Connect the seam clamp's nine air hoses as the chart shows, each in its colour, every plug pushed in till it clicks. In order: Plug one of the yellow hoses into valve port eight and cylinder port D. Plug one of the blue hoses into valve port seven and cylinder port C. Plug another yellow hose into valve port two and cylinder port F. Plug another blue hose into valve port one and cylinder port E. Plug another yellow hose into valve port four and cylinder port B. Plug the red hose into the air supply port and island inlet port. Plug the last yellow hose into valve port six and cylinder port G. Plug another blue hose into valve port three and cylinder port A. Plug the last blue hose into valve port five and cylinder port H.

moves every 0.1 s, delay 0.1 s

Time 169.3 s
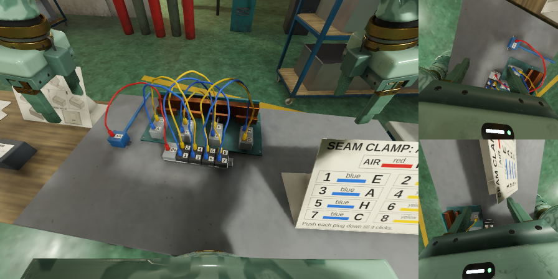C552 R577558314523597499499499400080e618499266 L425558316478598499501501600080e379517274 E500552

hold
hold
hold
hold
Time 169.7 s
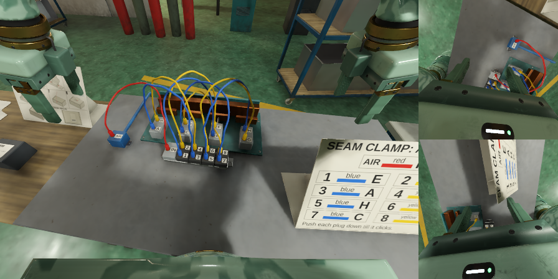C552 R577558314523597499499499400080e618499266 L425558316478598499501501600080e379517274 E500552

done
